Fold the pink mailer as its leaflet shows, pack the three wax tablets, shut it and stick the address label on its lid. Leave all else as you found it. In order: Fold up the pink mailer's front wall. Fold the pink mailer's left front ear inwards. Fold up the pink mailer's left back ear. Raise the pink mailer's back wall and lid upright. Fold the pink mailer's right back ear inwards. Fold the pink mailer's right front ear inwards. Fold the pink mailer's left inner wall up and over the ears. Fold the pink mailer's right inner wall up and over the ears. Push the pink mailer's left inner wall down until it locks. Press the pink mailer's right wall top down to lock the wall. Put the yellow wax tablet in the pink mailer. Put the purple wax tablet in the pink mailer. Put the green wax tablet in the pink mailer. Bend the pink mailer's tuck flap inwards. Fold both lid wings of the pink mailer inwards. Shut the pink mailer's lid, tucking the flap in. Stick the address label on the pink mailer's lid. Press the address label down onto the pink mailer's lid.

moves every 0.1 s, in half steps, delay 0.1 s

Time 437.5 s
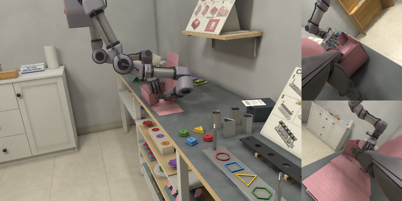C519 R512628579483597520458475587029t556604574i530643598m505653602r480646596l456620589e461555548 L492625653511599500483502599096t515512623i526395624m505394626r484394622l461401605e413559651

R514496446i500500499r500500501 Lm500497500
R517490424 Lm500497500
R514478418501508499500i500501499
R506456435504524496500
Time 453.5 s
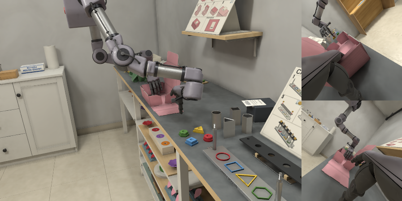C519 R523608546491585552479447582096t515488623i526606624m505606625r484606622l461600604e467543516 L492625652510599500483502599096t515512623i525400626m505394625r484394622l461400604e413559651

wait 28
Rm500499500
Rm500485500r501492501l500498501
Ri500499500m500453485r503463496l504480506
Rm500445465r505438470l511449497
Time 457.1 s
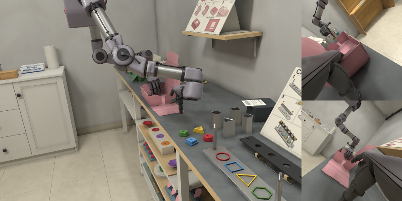C519 R523608546491585552479447582072t515488623i526605624m505545580r489540577l473537579e467543516 L492625652510599500483502599096t515512623i525400626m505394625r484394622l461400604e413559651

Rr500501495l500500495
Rl500501497
R497502503499500501500t500502501i499492502r500500499l500501497
R494508508493504501500t500506501i499489501
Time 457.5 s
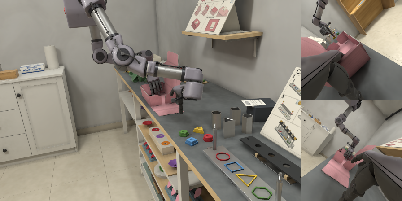C519 R523608546491585552479447582071t515488623i526605624m505543574r489540566l473537561e467543516 L492625652510599500483502599096t515512623i525400626m505394625r484394622l461400604e413559651

R494514514489506500500t500509501i499487501
R493516516489506500500t500511501i499489497
R494516517489508500500t500511501i499489492
R493516516489508500500i499489487
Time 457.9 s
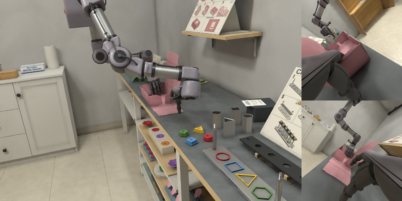C519 R522611549492588547482453586055t515496625i524590625m505543574r489540566l473537559e463545516 L492625652510599500483502599096t515512623i525400626m505394625r484394622l461400604e414559651

R493514516487506499500t500504497i499490487
R493514516487506499500t500506492i500497493
R493516516490508499500t501508488i500497496
R493516516489508500500t500510486i500498499
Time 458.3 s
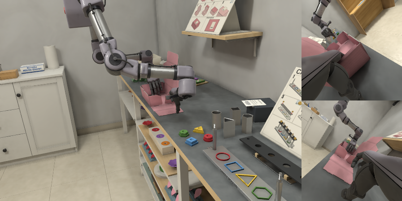C519 R521614552494592539486461591039t515506623i524577611m505543574r489540566l473537559e458548517 L492625652510599500483502599096t515512623i525400626m505394625r484393622l461400604e414559651

R494516517489508500500t500508494i500499499
R494516517489506500500t500506501i500492498m500500498r500500498l500501499
R493516516487506499500t500500498i500499500m500501500r500501500l500501500
R493516516487508499500t500500497r500501500
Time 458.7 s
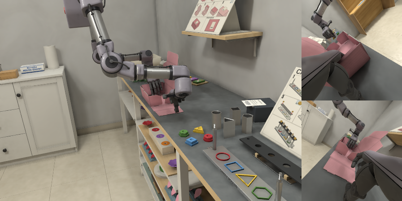C519 R520618555497595531491469595026t515517613i523573609m505543574r489540565l473538559e452551520 L492625652510599500483502599096t515512623i525401626m505394625r484394622l461400604e414559651

R493514516489508500500t500504497i500498500m500500499r500500499l500500499
R493514516489508500500t500498499i500502500m500499500r500499500l500499500
R494516517487506499500t500500498
R494516517487506499500m500500501r500500501l500500501
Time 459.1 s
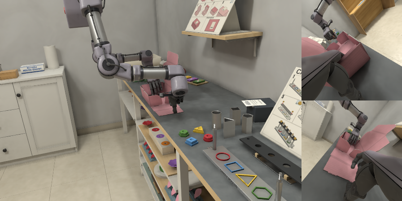C519 R519621558498597523496477597024t516518610i523572609m505543573r489540565l473538558e448552522 L492625652510599500483502599096t515512623i525400626m505394625r484394622l461400604e414559651

R493516516489508500500t500501499
R493516516489508500500
R494514514490506499500
hold
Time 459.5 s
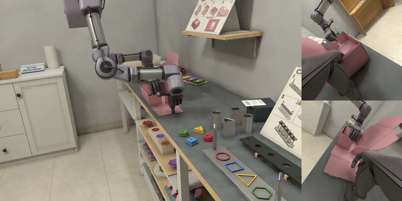C519 R518624561500599515501485599027t516517608i524575609m505543574r489540566l473538559e445555527 L492625652510599500483502599096t515512623i525400626m505394625r484393622l461400604e414559651

hold
hold
hold
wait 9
R499508504
